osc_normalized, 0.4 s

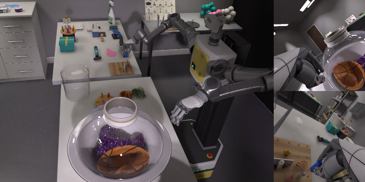R 510 -586 120, 3 -2 -100, 87 -49 4, 4, tips 16 37 134, 17 66 135, 7 48 68, -11 46 61. L 504 551 397, 40 15 -91, -85 -31 -42, 8, tips 17 -38 134, 25 -62 136, 7 -63 135, -12 -64 131. Base. Camera 908 1290 1204, -21 -76 -62, -97 23 5

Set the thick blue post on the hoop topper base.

[0.212, 0.528, 0.054, 0.007, -0.005, 0.204, 1.00, 0.007, 0.058, -0.026, 0.010, -0.052, -0.026, 0.000, 0.000, 0.000, 0.000, 0.008, -0.001, 0.001, 0.003, -0.002, 0.000, 0.000, 0.000, 0.84, 0.000, 0.000, 0.000, 0.000, 0.000, 0.000, 0.000, 0.000, 0.000, 0.000, 0.000, 0.000, 0.000, 0.000, 0.000]
